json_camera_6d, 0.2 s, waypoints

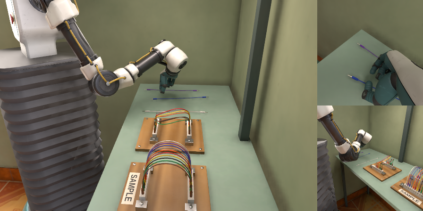R 11 -65 1246, -22 88 42, -6 -44 90, 8, tips 18 30 106, 18 64 108, 6 43 74, -10 41 66, -21 39 59. Base. Camera 513, -1 -90 -44
{"arm": {"position": [0.011, -0.065, 1.246], "rotation": [-0.973, -0.172, -0.154, -0.064, -0.438, 0.897], "gripper": 0.008, "thumb": [0.018, 0.030, 0.106], "index": [0.018, 0.064, 0.108], "middle": [0.006, 0.043, 0.074], "ring": [-0.010, 0.041, 0.066], "little": [-0.021, 0.039, 0.059]}, "base": [0.000, 0.000, 0.000]}

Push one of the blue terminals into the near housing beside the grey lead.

{"arm": {"position": [0.006, -0.058, 1.250], "rotation": [-0.973, -0.172, -0.153, -0.064, -0.437, 0.897], "gripper": 0.009, "thumb": [0.018, 0.030, 0.106], "index": [0.018, 0.064, 0.108], "middle": [0.006, 0.044, 0.074], "ring": [-0.010, 0.041, 0.066], "little": [-0.021, 0.039, 0.059]}, "base": [0.000, 0.000, 0.000]}
